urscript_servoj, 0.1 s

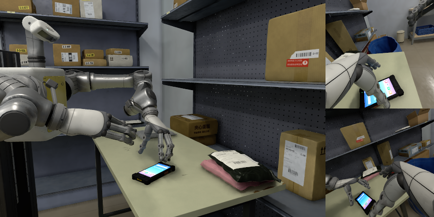R joints -30 61 41 133 -90 48 -127, 407 -344 208, 34 75 -57, 93 -36 7, 104, tips 9 -10 133, 25 112 135, 7 113 135, -11 113 131. L joints 88 30 -91 114 51 -41 85, 514 -187 87, -25 -26 -93, -73 68 0, 103, tips 9 9 133, 25 -109 136, 6 -112 135, -11 -112 131. Torso joints 574. Camera 518 -982 370, 5 99 -15, 100 -5 -1
servoj([-0.5185, 1.0717, 0.7232, 2.3150, -1.5665, 0.8342, -2.2223]) # right
rq_move(0) # right
set_thumb([0.009, -0.010, 0.133]) # right
set_index([0.025, 0.112, 0.135]) # right
set_middle([0.007, 0.113, 0.135]) # right
set_ring([-0.011, 0.113, 0.131]) # right
servoj([1.5437, 0.5291, -1.5827, 1.9851, 0.8945, -0.7084, 1.4796]) # left
rq_move(2) # left
set_thumb([0.009, 0.009, 0.133]) # left
set_index([0.025, -0.109, 0.136]) # left
set_middle([0.006, -0.112, 0.135]) # left
set_ring([-0.011, -0.112, 0.131]) # left
set_torso([0.574])

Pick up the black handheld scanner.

servoj([1.5474, 0.5253, -1.5858, 1.9846, 0.8932, -0.7161, 1.4804]) # left
set_index([0.025, -0.111, 0.136]) # left
set_middle([0.006, -0.111, 0.135]) # left
